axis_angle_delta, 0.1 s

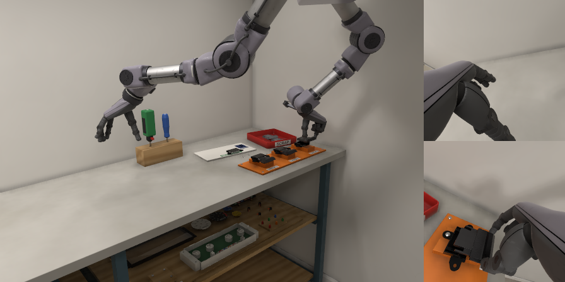R -27 -463 873, 1 -5 -100, -78 -62 3, 30, tips 15 14 125, 23 74 126, 5 45 63, -12 43 55, -28 41 51. L 623 5 996, 0 0 -100, -100 0 0, 96, tips 15 12 123, 26 -105 124, 5 -106 125, -16 -106 122, -40 -102 103. Base. Camera 114 1005 1298, 19 -94 -29, -98 -19 -3

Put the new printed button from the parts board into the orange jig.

right position: -0.7 0.2 -0.4; rotation: 0.03 0.11 -0.99 1.2; gripper: 1.5; thumb: 0.2 1.5 -0.2; index: -0.1 -1.5 -0.3; middle: 0.0 -0.1 0.1; ring: 0.0 -0.1 0.1; little: 0.0 -0.1 0.1
left position: 0.0 0.0 0.0; rotation: 0.15 -0.96 0.24 0.1
base: 0.0 0.0 0.0
